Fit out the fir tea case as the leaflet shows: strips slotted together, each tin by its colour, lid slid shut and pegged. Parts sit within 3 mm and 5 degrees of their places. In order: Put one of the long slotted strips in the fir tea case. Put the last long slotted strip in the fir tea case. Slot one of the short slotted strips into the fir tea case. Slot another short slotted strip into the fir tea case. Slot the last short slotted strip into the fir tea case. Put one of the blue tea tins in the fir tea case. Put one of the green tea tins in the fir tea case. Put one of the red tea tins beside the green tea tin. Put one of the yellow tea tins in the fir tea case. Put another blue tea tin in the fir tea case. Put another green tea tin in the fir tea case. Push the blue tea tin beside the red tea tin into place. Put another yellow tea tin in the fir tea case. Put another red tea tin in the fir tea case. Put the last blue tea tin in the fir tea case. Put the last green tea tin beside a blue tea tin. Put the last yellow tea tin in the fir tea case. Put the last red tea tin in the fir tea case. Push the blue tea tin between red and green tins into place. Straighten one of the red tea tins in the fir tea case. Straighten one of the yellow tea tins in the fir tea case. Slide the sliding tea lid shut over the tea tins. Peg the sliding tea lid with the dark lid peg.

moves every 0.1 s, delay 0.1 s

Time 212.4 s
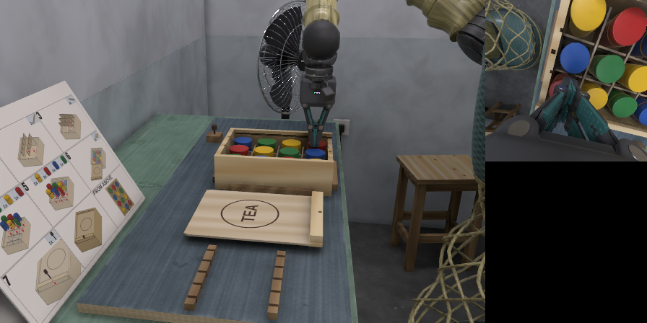C522 R544592516501600499401501515000e565473617

hold
R500502500
R500501500
R499501499
R498501499
R498501499
R498501499
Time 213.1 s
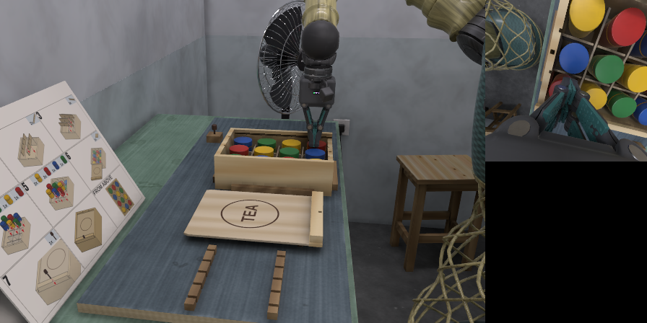C522 R544592515501600499401501515000e564473617

R497501498500500501500
hold
hold
R499500500
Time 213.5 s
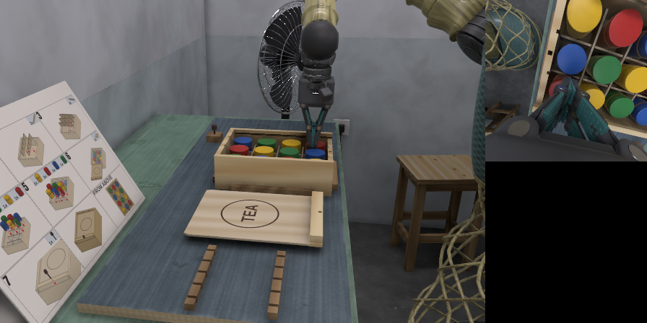C522 R543592515500600500401500515000e564473616

R499497500
R500493499
R500484498e507497504
R500478495
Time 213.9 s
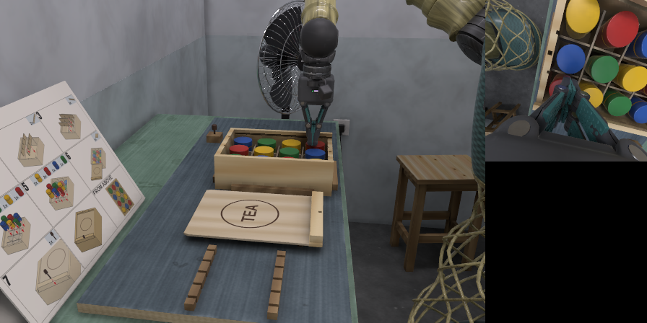C522 R543590515500600499401500515000e565472617

R498481480
R496488464e482486466
R494495452e474488454
R494500449e472490449
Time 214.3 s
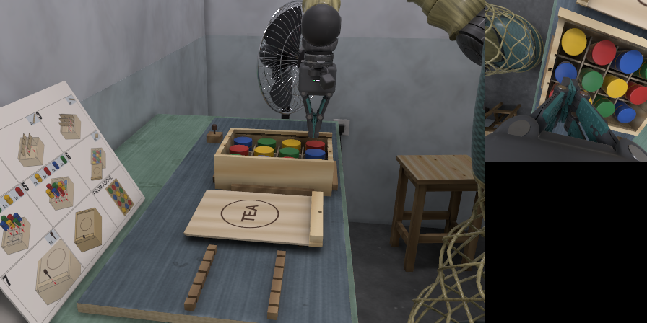C522 R541583504500600500401500515000e563468610

R496506457e476496455
R497513469
R498516484
R499516495
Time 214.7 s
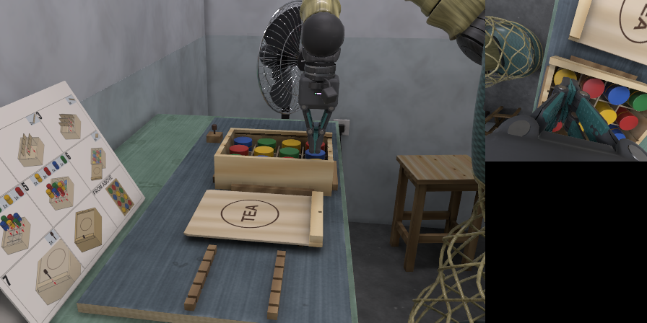C522 R540586488500600500401500515000e553465591

R500513500
R500510500
R500507500
R500505500
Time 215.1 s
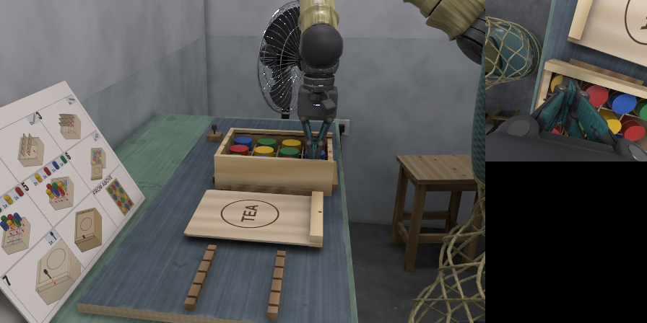C522 R540592487500600500401500515000e550467587

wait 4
R501501500
R500501501
hold
R499501502
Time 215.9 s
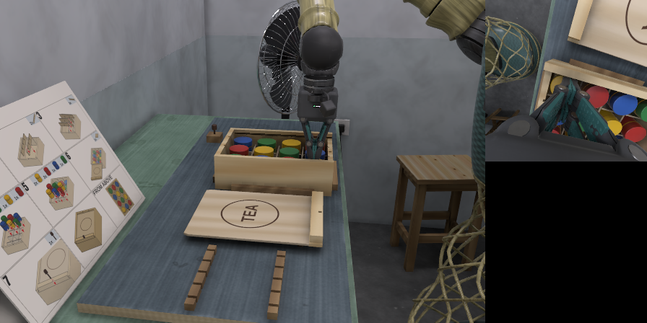C522 R540592487500600499401500515000e550467587

Re499504504
R498501502
hold
hold
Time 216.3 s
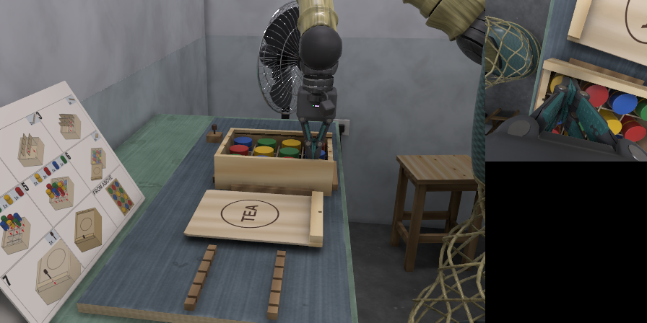C522 R539592488500600499401500515000e550468588

hold
R500498500
R500493500500500500540
R501485500500500500540
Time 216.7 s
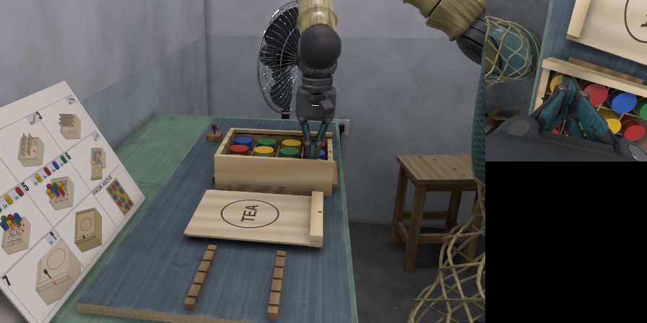C522 R539591488500600499401500515000e550468588

R501478500500500500540
R501476500500500500538
R500478500e508494507
R500485499
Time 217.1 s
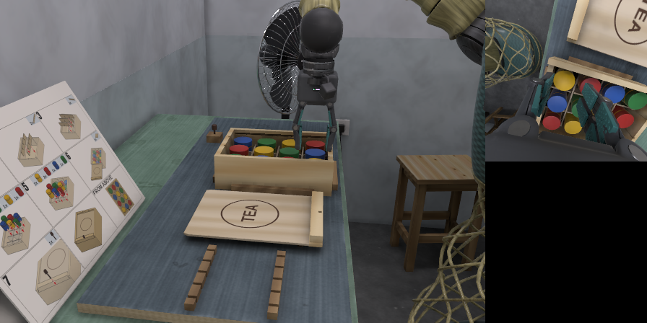C522 R539582488500600499401500515058e554464591

R500492499
hold
hold
hold
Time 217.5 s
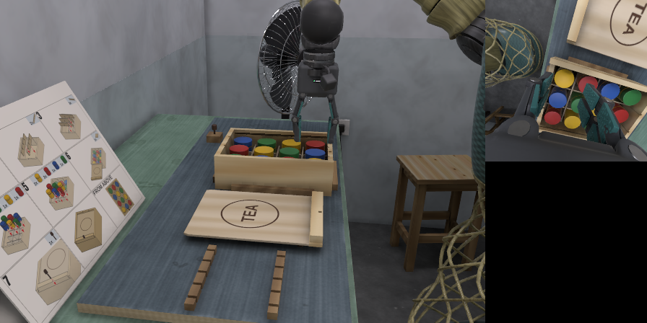C522 R539579488500600499401500515057e555463592

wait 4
B498500497
B493500487
B487500472
R502498502 B480501459
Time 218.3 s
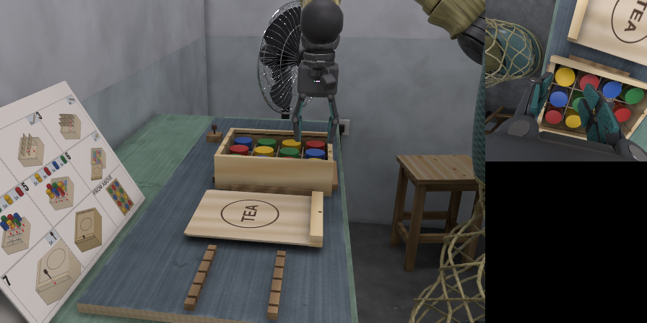C522 R540580491500600500401500516057e558463595

B474501447
R502499501 B469502440
R501500500 B466502432
B464502429
